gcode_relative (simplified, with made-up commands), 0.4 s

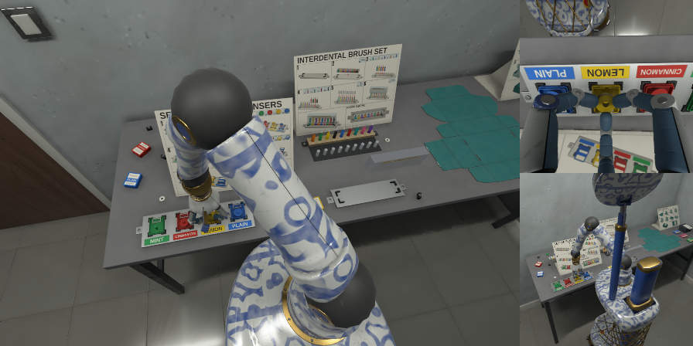R 371 237 41, 0 0 -100, 50 87 0, 22, tips 0 -21 132, 16 9 133, -16 8 133. Base. Head -10 57. Camera 10 139 801, 54 -10 -83, -17 -98 0

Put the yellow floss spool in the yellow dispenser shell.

G91 G1 X-0.1 Y0.3 Z-2.4 A0.0 B0.0 C0.0 S7.1
